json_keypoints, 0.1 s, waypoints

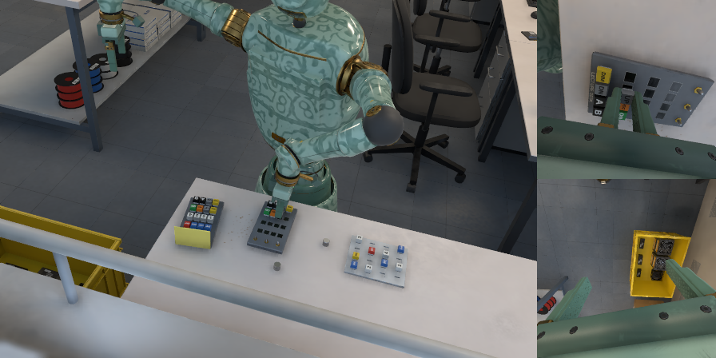R 443 -438 1054, 0 0 -100, 76 65 0, 110. L 391 196 781, 6 -4 -100, 91 40 4, 17. Base. Camera 1284 802 1817, -61 -45 -65, -64 77 7
{"right": {"points": [442.5, -438.6, 1174.1, 392.9, -480.4, 1054.0, 492.3, -396.5, 1054.2]}, "left": {"points": [383.3, 201.1, 901.1, 407.6, 203.4, 782.1, 373.7, 188.5, 780.7]}, "base": [0.0, 0.0, 0.000]}

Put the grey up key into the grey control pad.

{"right": {"points": [443.0, -438.0, 1174.6, 393.4, -479.9, 1054.5, 492.7, -396.0, 1054.7]}, "left": {"points": [383.2, 202.6, 894.9, 399.4, 201.2, 775.6, 381.0, 193.0, 774.9]}, "base": [0.2, -0.4, 0.000]}
